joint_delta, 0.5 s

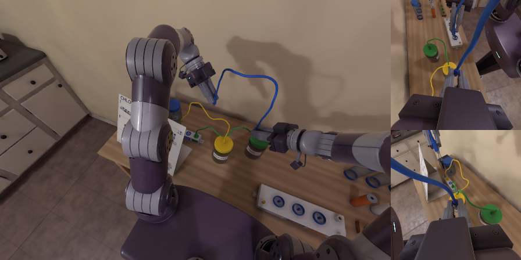R joints 2 -1 20 125 -98 -49 46, 401 -33 352, 32 74 -59, 92 -40 -1, 12. L joints 15 31 1 82 -145 -95 48, 445 162 404, -25 -66 -71, -93 35 0, 12. Torso joints 803. Base. Camera 8 29 828, 53 25 -81, 42 -91 0

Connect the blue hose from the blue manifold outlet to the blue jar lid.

R499501500499500500501488 L500501500499500500500488 B537641473
